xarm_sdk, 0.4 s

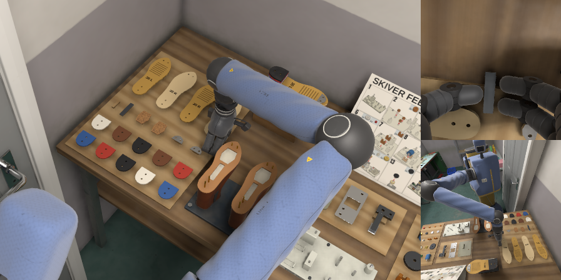R 815 -185 11, 0 -1 -100, -98 20 0, 19, tips 0 -21 159, 15 20 160, -15 20 160. Base. Camera -167 -329 1384, 58 10 -81, 28 -96 8
arm.set_servo_cartesian([814.6, -185.2, 11.4, -179.9, -0.5, -101.7])
arm.set_gripper_position(104)
arm.move_thumb(0.0, -21.4, 158.6)
arm.move_index(15.2, 19.7, 159.6)
arm.move_middle(-15.2, 19.8, 159.9)
base.move(0.0, 0.0, 0.0)

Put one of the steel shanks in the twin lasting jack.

arm.set_servo_cartesian([814.8, -185.1, 11.2, -179.9, -0.5, -101.7])
arm.set_gripper_position(46)
arm.move_thumb(0.0, -15.4, 158.6)
arm.move_index(15.2, 15.7, 159.6)
arm.move_middle(-15.2, 14.8, 159.9)
base.move(-0.1, 0.1, 0.0)
